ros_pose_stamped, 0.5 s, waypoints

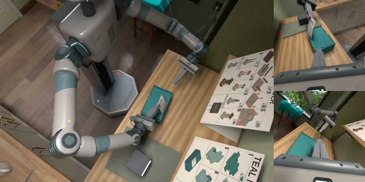R 576 -152 1100, 11 96 -27, 85 5 52, 0. L 593 64 1057, -16 -72 -67, -98 21 0, 0. Base. Camera 619 -446 2053, -20 30 -93, 85 52 -1
right_pose: {position: {x: 0.5756, y: -0.1524, z: 1.0999}, orientation: {x: -0.418, y: -0.677, z: -0.547, w: 0.260}}
right_gripper: {position: 0.0000}
left_pose: {position: {x: 0.5935, y: 0.0637, z: 1.0571}, orientation: {x: 0.573, y: -0.713, z: 0.253, w: 0.316}}
left_gripper: {position: 0.0000}
base: {forward: 0.0000, left: 0.0000, turn_left: 0.000}

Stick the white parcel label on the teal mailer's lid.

right_pose: {position: {x: 0.5511, y: -0.1483, z: 1.0605}, orientation: {x: -0.404, y: -0.675, z: -0.554, w: 0.273}}
left_pose: {position: {x: 0.5957, y: -0.0153, z: 1.0424}, orientation: {x: 0.573, y: -0.712, z: 0.253, w: 0.316}}
base: {forward: 0.0002, left: 0.0000, turn_left: 0.000}
